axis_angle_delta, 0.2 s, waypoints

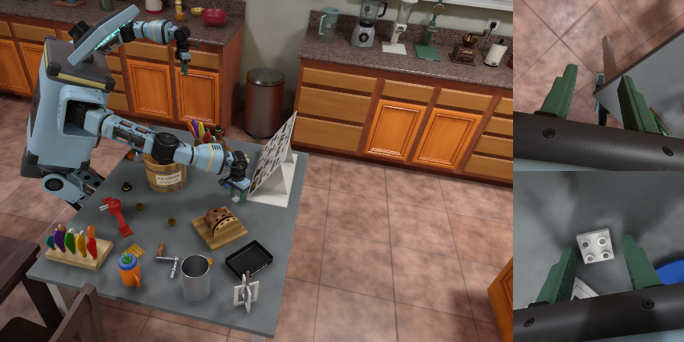R 597 -530 13, 0 0 -100, -45 89 0, 48. L 599 251 284, 0 0 -100, -1 -100 0, 44. Base. Camera 73 -1683 1202, 37 69 -63, 90 -42 7

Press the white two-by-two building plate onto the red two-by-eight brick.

right position: 0.0 0.0 0.0; gripper: 0.8
left position: 0.0 0.0 0.0
base: 0.0 0.0 0.0
